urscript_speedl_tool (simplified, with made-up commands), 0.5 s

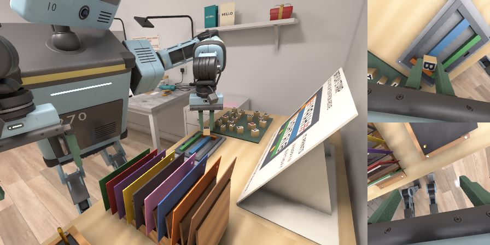R -278 205 259, -1 100 0, -74 0 -67, 110. L 64 286 583, 0 100 1, -100 0 10, 23. Base. Camera 366, -3 41 91, 100 7 0

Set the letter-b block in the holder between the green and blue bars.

right: speedl(in_tool([0.000, 0.000, 0.000, 0.00, 0.00, 0.00]), a=5)
right: rq_move(0)
left: speedl(in_tool([0.119, 0.115, 0.014, 0.00, -0.01, 0.94]), a=5)
left: rq_move(216)
set_base([0.000, 0.000, 0.000])
